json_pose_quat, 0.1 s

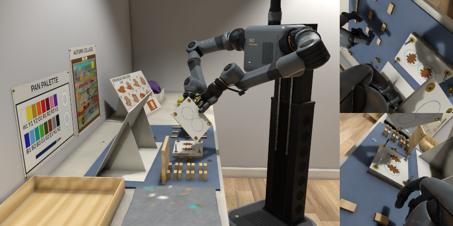R 463 -139 71, 1 -1 -100, 75 67 0, 26, tips 18 17 108, 27 76 109, 6 44 75, -13 40 67. L 541 89 204, 85 30 -44, 1 83 56, 0, tips 17 -39 123, 24 -54 125, 6 -53 124, -13 -51 120. Base. Camera 1277 1236 557, -44 -86 -26, -89 46 -2
{"right": {"position": [0.463, -0.139, 0.071], "rotation": [0.005, 0.409, 0.913, -0.001], "gripper": 0.026, "thumb": [0.018, 0.017, 0.108], "index": [0.027, 0.076, 0.109], "middle": [0.006, 0.044, 0.075], "ring": [-0.013, 0.040, 0.067]}, "left": {"position": [0.541, 0.089, 0.204], "rotation": [0.461, 0.144, 0.837, 0.256], "gripper": 0.000, "thumb": [0.017, -0.039, 0.123], "index": [0.024, -0.054, 0.125], "middle": [0.006, -0.053, 0.124], "ring": [-0.013, -0.051, 0.120]}, "base": [0.000, 0.000, 0.000]}

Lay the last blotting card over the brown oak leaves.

{"right": {"gripper": 0.027, "thumb": [0.018, 0.016, 0.107], "index": [0.026, 0.076, 0.109], "ring": [-0.013, 0.040, 0.066]}, "left": {"position": [0.531, 0.082, 0.194], "rotation": [0.502, 0.232, 0.784, 0.281], "thumb": [0.022, -0.072, 0.106], "index": [0.022, -0.031, 0.113], "middle": [0.006, -0.044, 0.120], "ring": [-0.013, -0.045, 0.118]}}
